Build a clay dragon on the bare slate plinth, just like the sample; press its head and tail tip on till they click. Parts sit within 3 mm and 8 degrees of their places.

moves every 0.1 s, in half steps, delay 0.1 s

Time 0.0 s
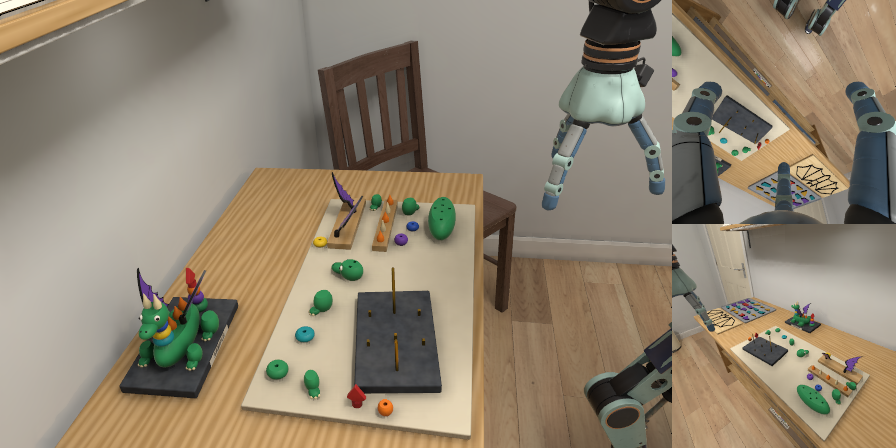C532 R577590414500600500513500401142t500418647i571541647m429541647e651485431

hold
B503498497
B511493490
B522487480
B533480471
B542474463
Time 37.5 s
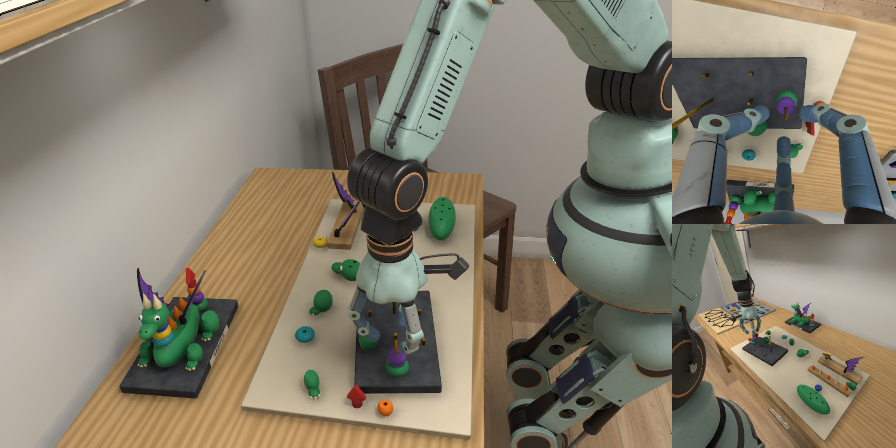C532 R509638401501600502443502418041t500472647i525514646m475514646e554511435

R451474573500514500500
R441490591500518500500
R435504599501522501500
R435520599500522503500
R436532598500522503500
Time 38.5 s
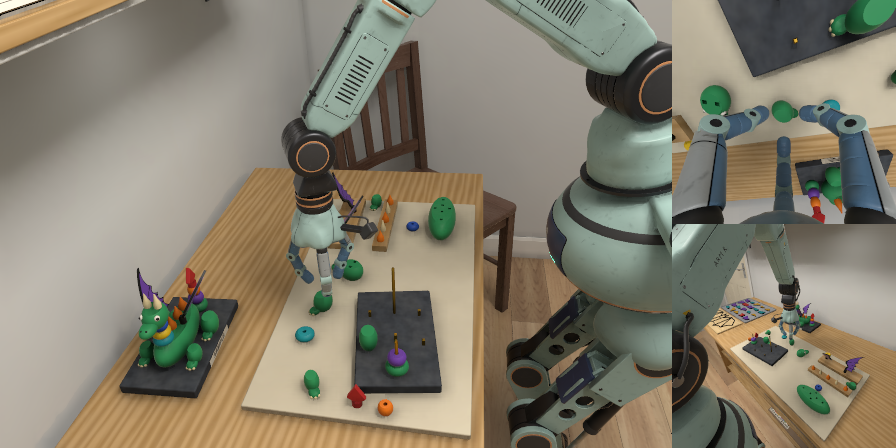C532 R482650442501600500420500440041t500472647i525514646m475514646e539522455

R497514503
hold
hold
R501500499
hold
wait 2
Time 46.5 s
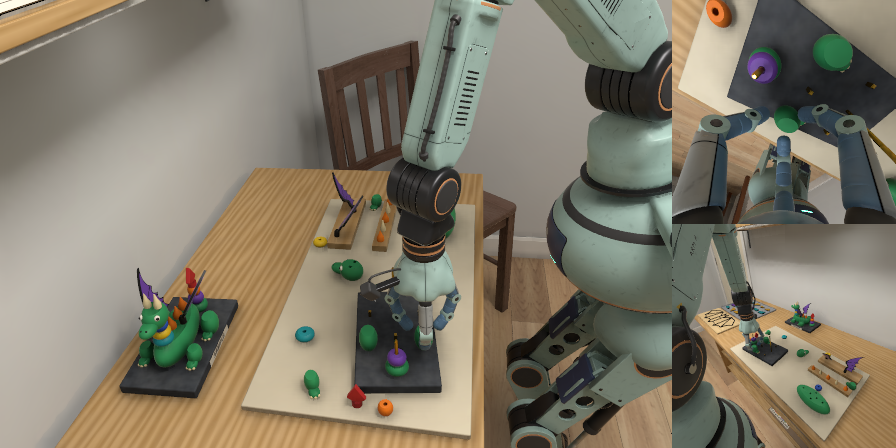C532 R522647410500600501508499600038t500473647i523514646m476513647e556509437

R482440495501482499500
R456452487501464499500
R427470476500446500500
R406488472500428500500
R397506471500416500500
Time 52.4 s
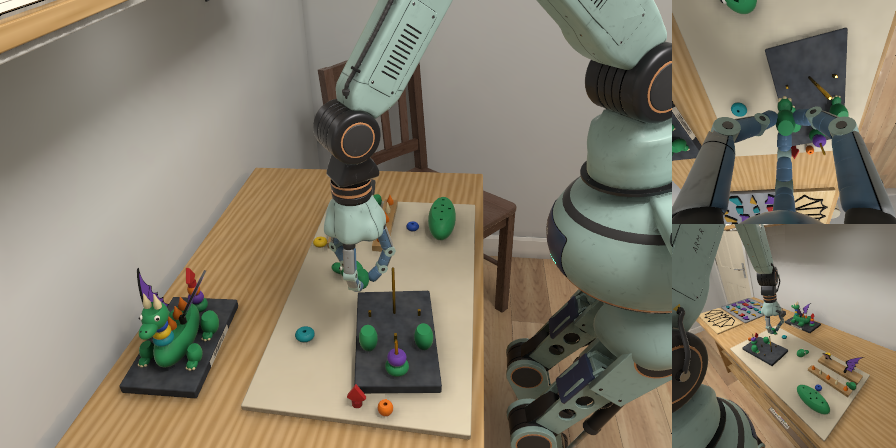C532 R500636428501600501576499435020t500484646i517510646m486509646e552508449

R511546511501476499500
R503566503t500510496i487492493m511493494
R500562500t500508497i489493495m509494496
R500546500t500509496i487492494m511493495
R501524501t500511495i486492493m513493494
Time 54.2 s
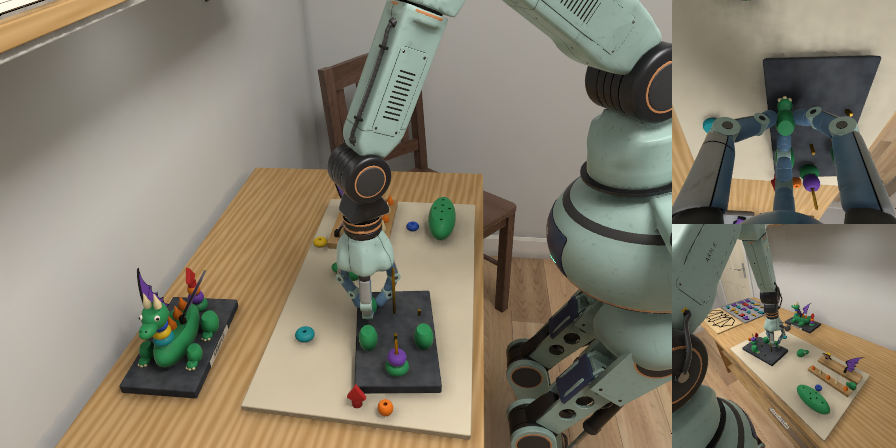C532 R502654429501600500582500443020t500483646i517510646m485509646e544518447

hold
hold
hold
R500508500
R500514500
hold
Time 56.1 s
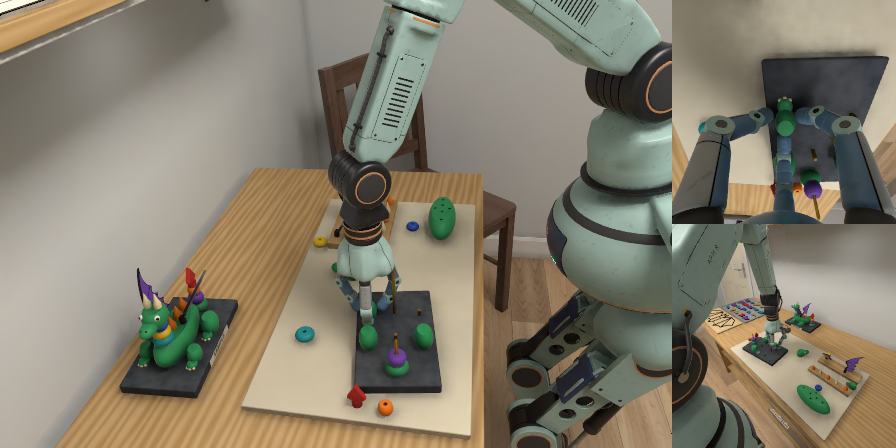C532 R501655429501600500582500443031t500477647i520512646m480512646e543519447

R500478500
R500470500
R500474500
R500488500
hold
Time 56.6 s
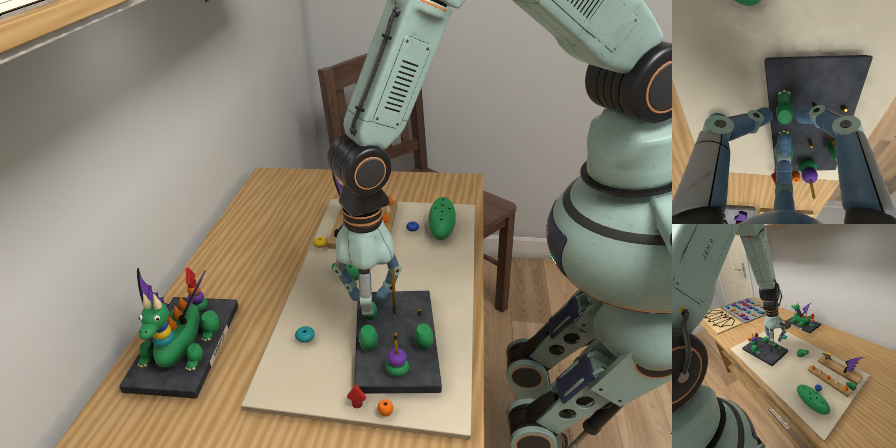C532 R502650429501600500582500443032t500476647i521512646m479512646e546515448

hold
hold
Rt500494500i505503500m495503500
Rm494503501
Rt500495500m494503501
Rm494503501
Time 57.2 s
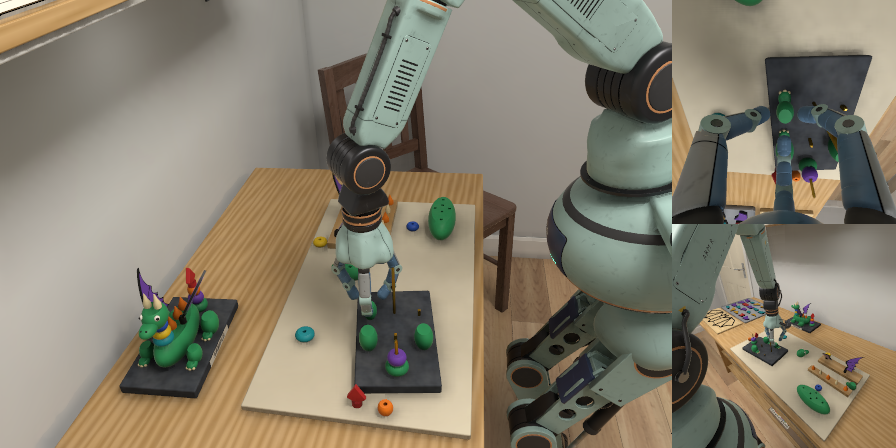C532 R502649429501600500582500443043t500470647i525514646m474515647e546515448

Rm494503500
Rm494503500
Rm494503500
Rm494504500
Rm494504500
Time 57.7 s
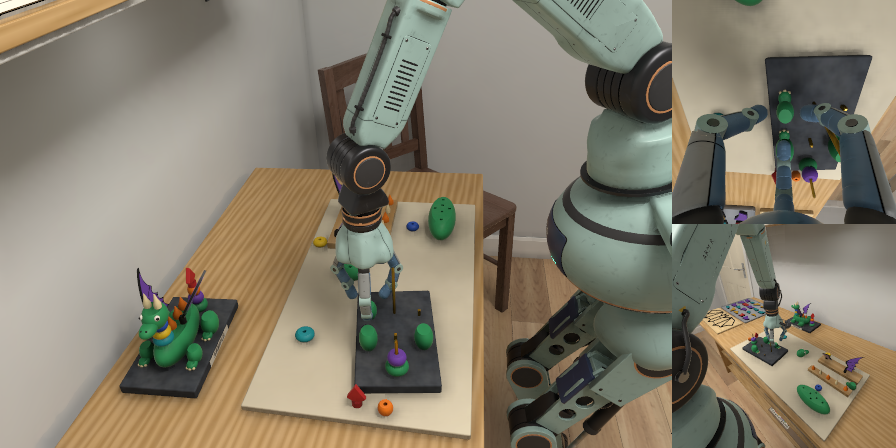C532 R502649429501600500582500443050t500470647i526515646m467519647e546515448

Rm494504500
Rm494503499
Rm494503499
R500496503500502500500
R503480514500518500500
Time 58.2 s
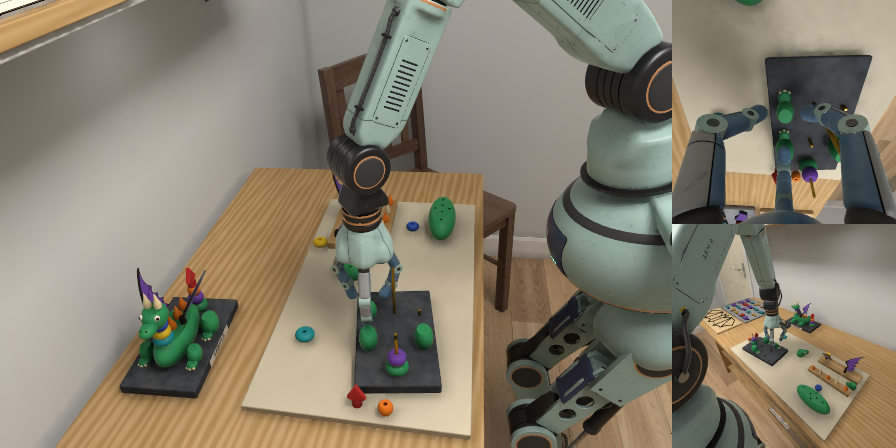C532 R502649429501600500582500442057t500470647i526515646m457525647e546515448

R504464530500538500500
R506458555500562500500
R510460577500582500500
R510468582501592499500
R510476577501594499500
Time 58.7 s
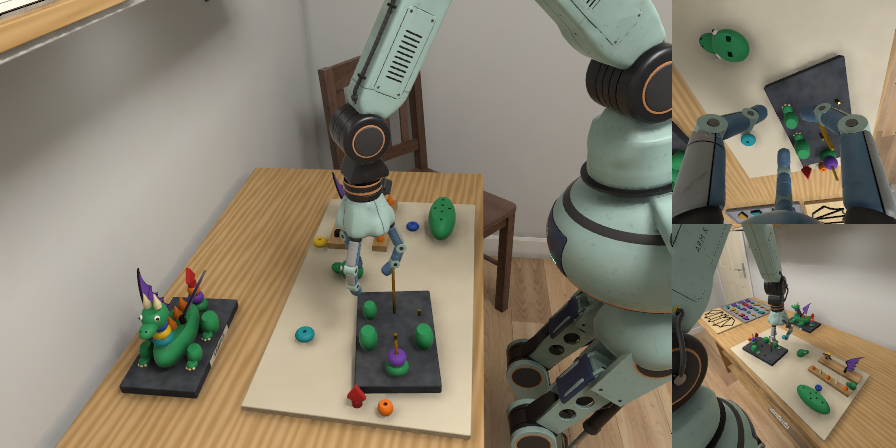C532 R504639445500600500533500406058t500470647i526515646m456525646e553507458

R510482571501594499500
R509484569501594499500
R507488565501594499500
R506490564500594500500
R507490562501594501500
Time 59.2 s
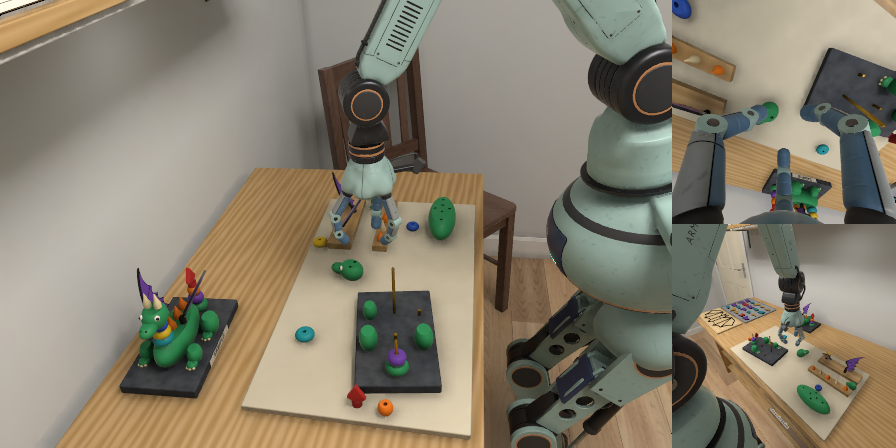C532 R506636462501600499455500411058t500470647i526515646m456525646e557503467

R509490564501596499500
R509492561501596499500
R508494560501594499500
R508494560501594499500
R507494562501596501500
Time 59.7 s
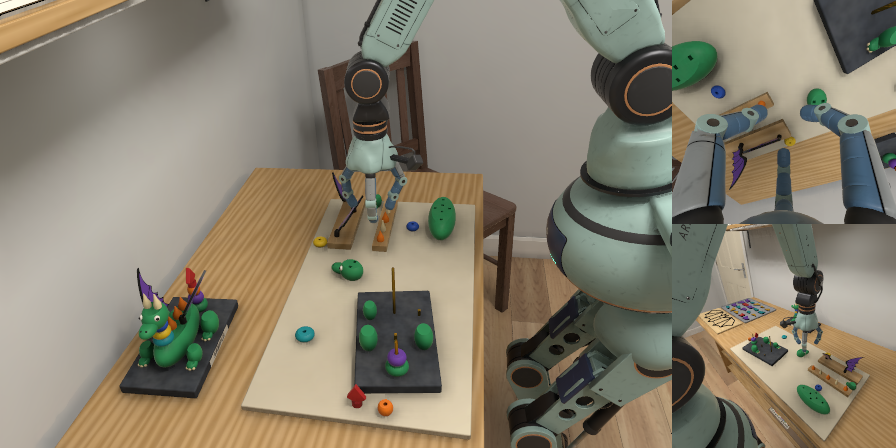C532 R508633479501600499402500480058t500470647i526515646m456525646e559501474

R507496562501594501500
R507496562501594499500
R507498562501594499500
R509498564500594500500
R509500567500594500500
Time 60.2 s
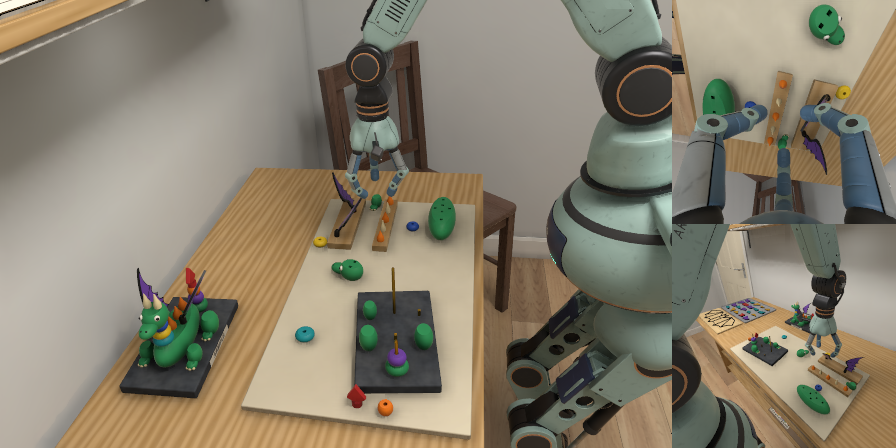C532 R510632496500600500423500564058t500470647i526515646m456525646e561501481

R509502569500596500500
R509504572501594499500
R511506578501594499500
R510512582503590500500
R510520582503586500500
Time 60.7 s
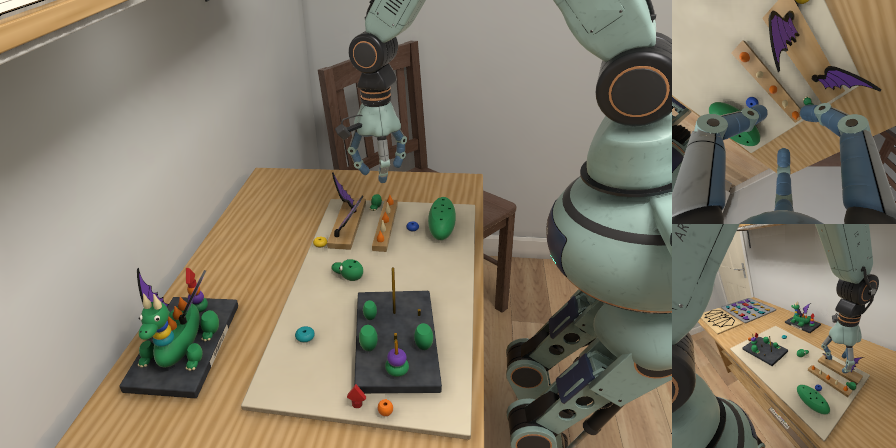C532 R513633516500600499503501600058t500470647i526515646m456525646e560505491

R509530564501566501500
R505542543501546501500
R503558520500524500500
R503570506
R500562500
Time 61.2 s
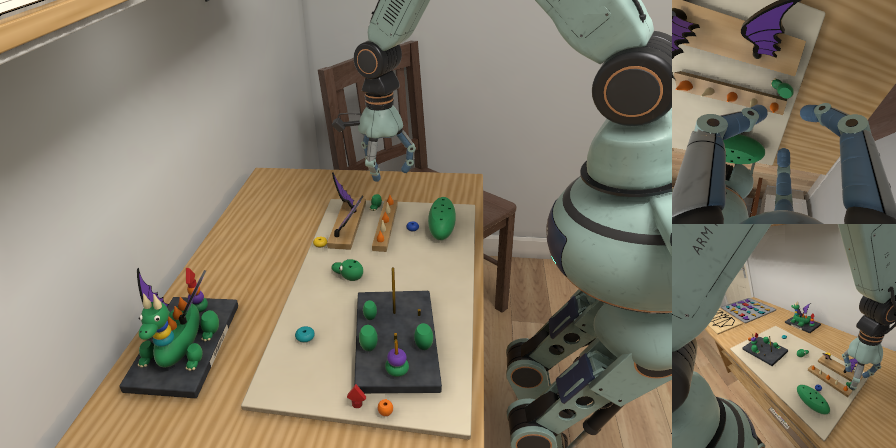C532 R514645529500600499547501588058t500470647i526515646m456525646e554514500

R500546497
R501524499
hold
hold
hold
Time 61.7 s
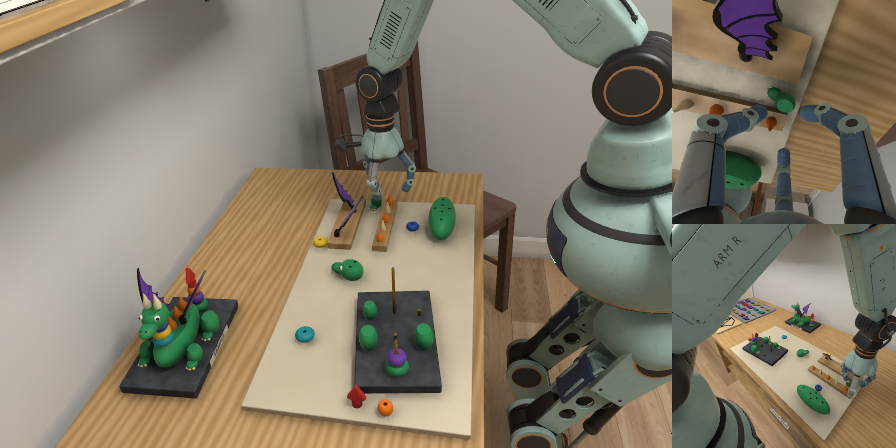C532 R514653529500600499546501589058t500470647i526515646m456525646e552517502

hold
R496504501501500499500
R493510504
R494516503
R499520501
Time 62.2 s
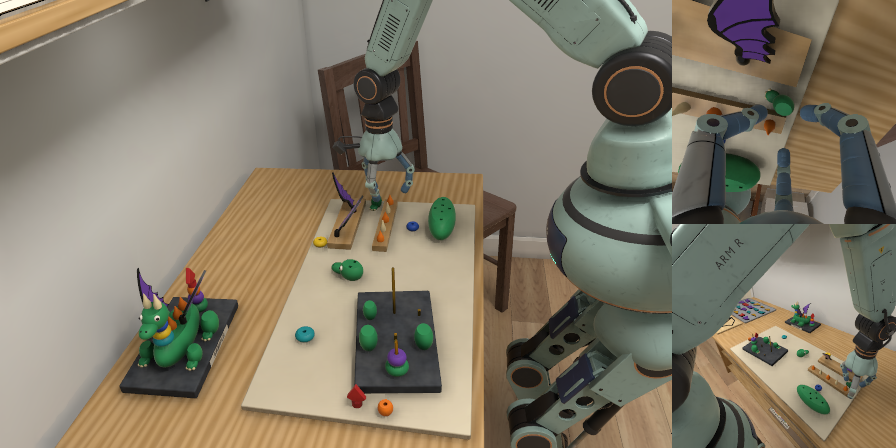C532 R513655529500600500546500589058t500470647i526515646m456525646e550519502

R500522500
R500518500
R500510500
hold
hold
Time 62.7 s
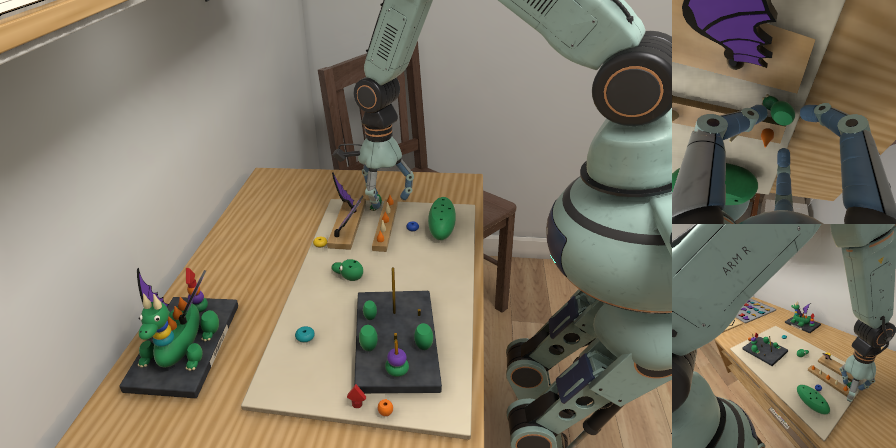C532 R513659529500600500546500589058t500470647i526515646m456525646e548522503

Rt500509500i492496500
hold
Rt500507500
Rt500503500i497498500
Rt500504499i496496500
Rt500505498i495495499
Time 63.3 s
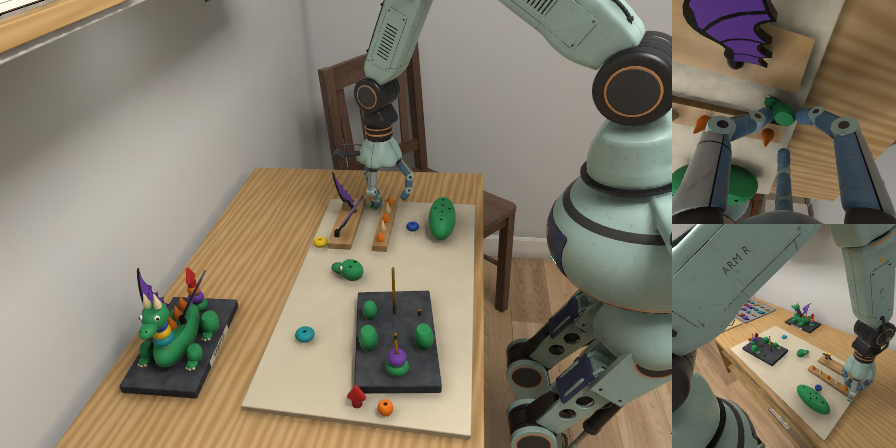C532 R513659529500600500546500589048t500478647i519512647m456525646e549522503

Rt500506498i495493499
Rt500507498i494492498
Ri495491496
Ri495490495
hold
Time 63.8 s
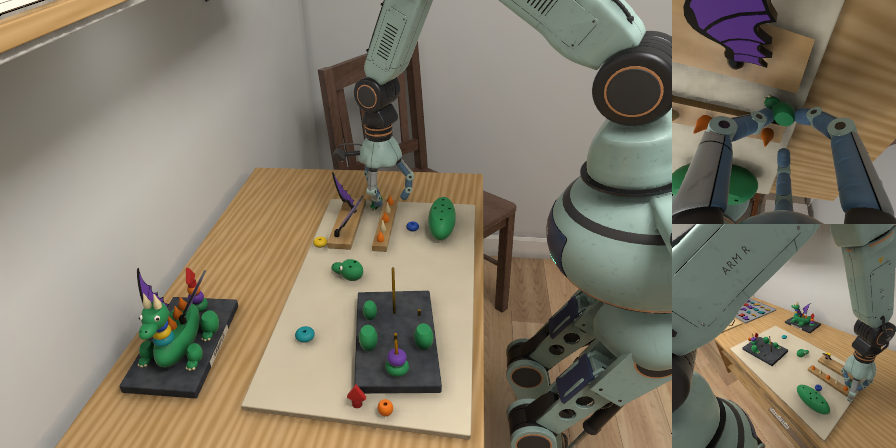C532 R513659529500600500546500589046t500479647i518511647m456525646e549522503

hold
R500474494500492500500
R500446486500478500500
R502426456500452500500
R505420425500428500500
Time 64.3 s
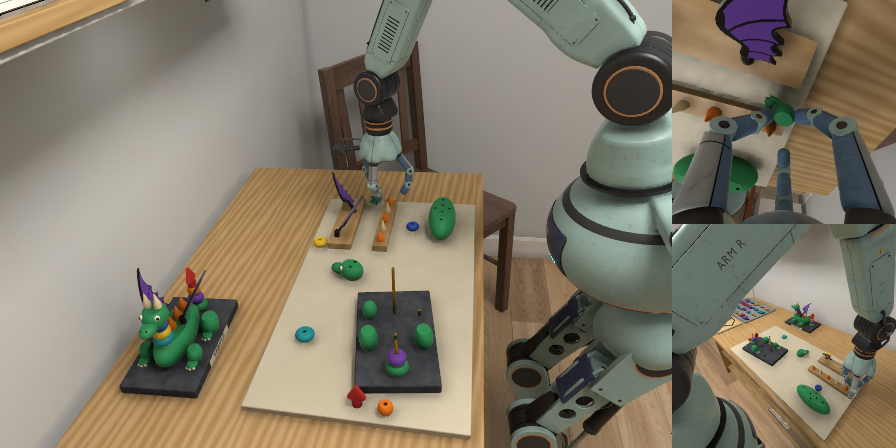C532 R514651527500600500535500594046t500478647i518511647m456525646e553514498

R506428405500410500500
R507444401499402499500
R506456403497400500500
R506462405497398500500
R506468408499398499500
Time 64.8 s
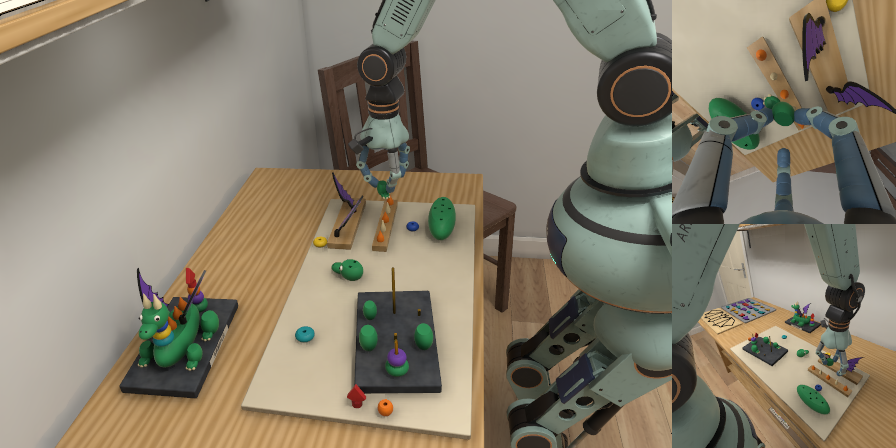C532 R515635502499600500451500587046t500478647i518511647m456525646e563501482

R506474411499398499500
R506478411497398500500
R507480412497400500500
R506482411499400501500
R507484410499400501500
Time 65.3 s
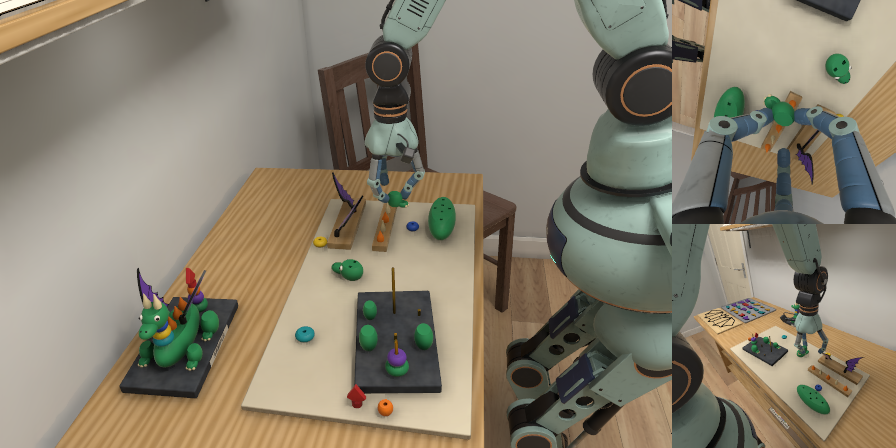C532 R517628475499600500400499501046t500478647i518511647m456525646e569495471

R506486408499400501500
R506490405499400501500
R507494401499400501500
R507500395500400500500
R507510390500402500500
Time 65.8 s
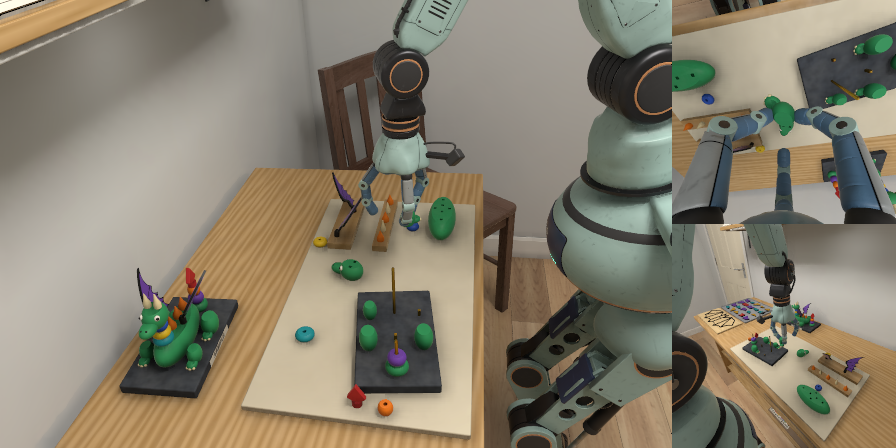C532 R519626451499600499434499425046t500478647i518511647m456525646e571494461

R507522390497410500500
R506540411497426500500
R504556438499446501500
R503572469499472501500
R502580490497488500500
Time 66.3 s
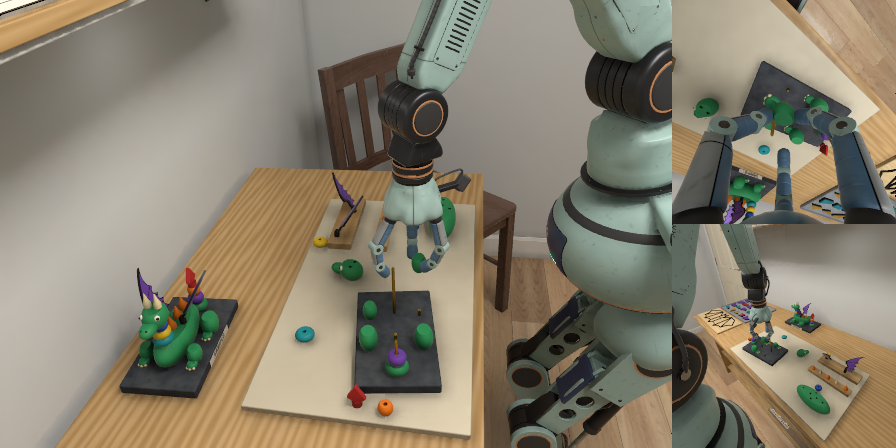C532 R521636428499600499497499400046t500478647i518511647m456525646e561501450

R500570500
R500552500
R501528501
hold
hold
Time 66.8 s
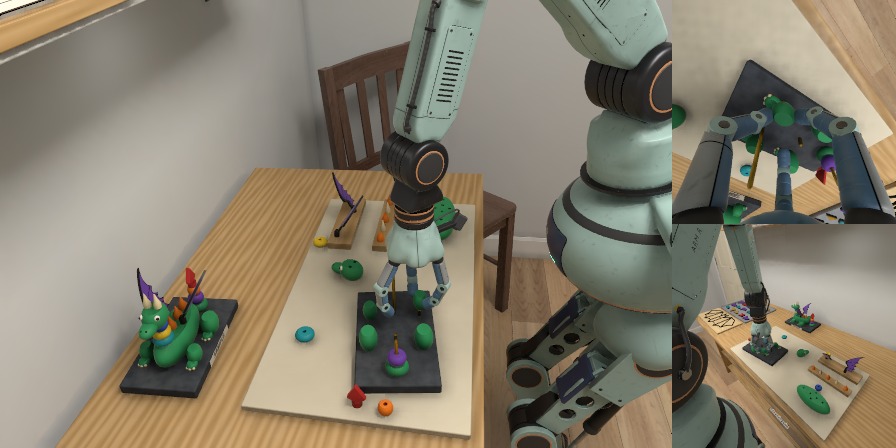C532 R521650427499600498500498400046t500478647i518511647m456525646e553509447

hold
hold
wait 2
R499504499506498503500
R499508496510498504500
R499506496
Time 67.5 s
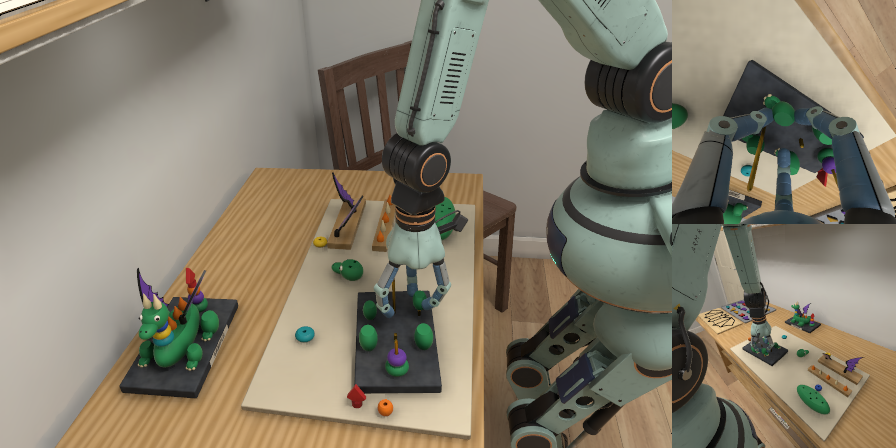C532 R520651427498600502501502400046t500478647i518511647m456525646e553509445

hold
hold
R499504501
R500508500
R500510500
